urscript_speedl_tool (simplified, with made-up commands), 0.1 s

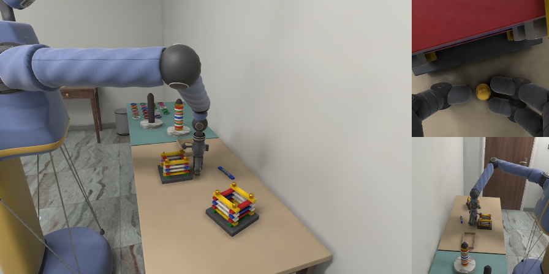R -10 641 1031, 0 100 0, -1 0 100, 23, tips 0 -23 159, 15 22 160, -15 22 160. Base. Camera 644, 2 40 92, 100 -5 0

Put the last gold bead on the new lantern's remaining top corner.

speedl(in_tool([0.000, 0.000, 0.000, 0.00, 0.00, 0.00]), a=5)
rq_move(216)
set_thumb([0.000, 0.000, 0.000])
set_index([0.000, 0.000, 0.000])
set_middle([0.000, 0.000, 0.000])
set_base([0.000, 0.000, 0.00])
